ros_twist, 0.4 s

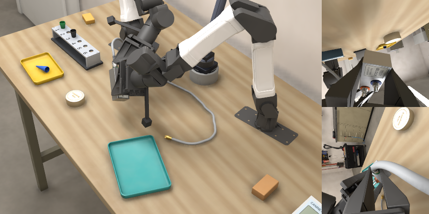R 284 -134 148, 85 13 -51, -40 -45 -79, 17. L 333 -68 79, 2 -87 -50, 87 -23 44, 45. Camera 1099 814 1013, -56 -52 -65, -68 73 1

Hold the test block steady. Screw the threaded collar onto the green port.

right_twist: {linear: {x: 0.006, y: 0.003, z: 0.004}, angular: {x: 0.92, y: 1.14, z: -1.14}}
right_gripper: {position: 0.014}
left_twist: {linear: {x: 0.000, y: 0.002, z: -0.002}, angular: {x: 0.00, y: 0.00, z: 0.00}}
left_gripper: {position: 0.035}
